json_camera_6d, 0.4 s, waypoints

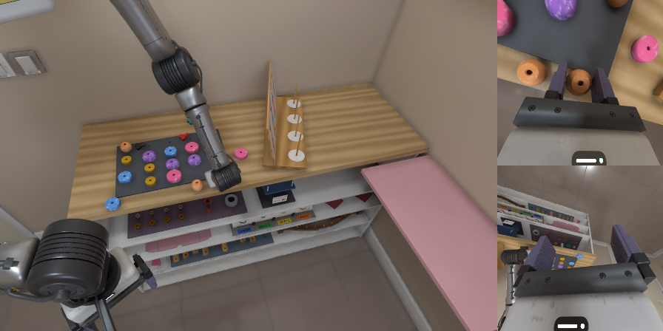R -213 223 468, -1 65 76, -73 52 -45, 94. L -117 30 1016, -28 -2 96, 90 -35 26, 42. Base. Camera 1679, 1 -65 -76
{"right": {"position": [-0.213, 0.223, 0.468], "rotation": [0.686, 0.560, -0.465, -0.728, 0.516, -0.452], "gripper": 0.094}, "left": {"position": [-0.117, 0.030, 1.016], "rotation": [-0.333, -0.935, -0.121, 0.899, -0.354, 0.257], "gripper": 0.042}, "base": [0.000, 0.000, 0.000]}

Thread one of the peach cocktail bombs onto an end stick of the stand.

{"right": {"position": [-0.213, 0.223, 0.469], "rotation": [0.686, 0.560, -0.465, -0.727, 0.516, -0.452], "gripper": 0.094}, "left": {"position": [-0.096, -0.069, 1.022], "rotation": [-0.339, -0.932, -0.125, 0.896, -0.360, 0.261], "gripper": 0.039}, "base": [0.000, 0.000, 0.000]}
